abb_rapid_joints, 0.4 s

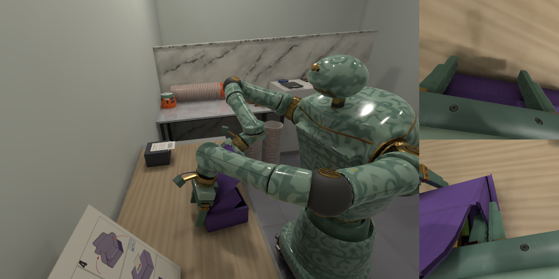R joints 134 27 -114 128 -160 94 82, 578 -90 99, 79 0 -62, -1 -100 -1, 2. L joints 118 14 -100 72 -120 91 32, 682 58 54, 29 -1 -96, -1 -100 1, 90. Torso joints 146. Base. Camera 723 532 567, -19 -86 -47, -97 24 -6
T_ROB_R: MoveAbsJ [133.8,27.3,-114.0,127.7,-160.2,94.2,82.5], vmax, fine, tool0;
T_ROB_R: g_MoveTo 2.1;
T_ROB_L: MoveAbsJ [118.5,13.6,-99.6,72.2,-120.3,91.3,32.2], vmax, fine, tool0;
T_ROB_L: g_MoveTo 90.1;
Set_torso [145.5];
Set_base [0.0,0.0,0.0];

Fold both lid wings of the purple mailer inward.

T_ROB_R: MoveAbsJ [134.8,27.4,-113.0,128.1,-157.4,95.0,81.4], vmax, fine, tool0;
T_ROB_R: g_MoveTo 22.1;
T_ROB_L: MoveAbsJ [118.1,13.9,-99.8,73.3,-121.3,90.4,33.6], vmax, fine, tool0;
